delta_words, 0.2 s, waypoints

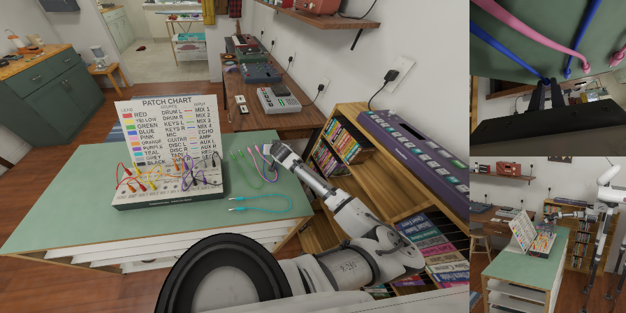R 192 571 572, 6 61 79, -100 0 7, 13. Base. Camera 1357, 0 75 66, 100 0 0

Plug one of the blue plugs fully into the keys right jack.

R left 7 up 32 near 13 tipnear 5 cw 5 tipleft 1 close 13 B500500500
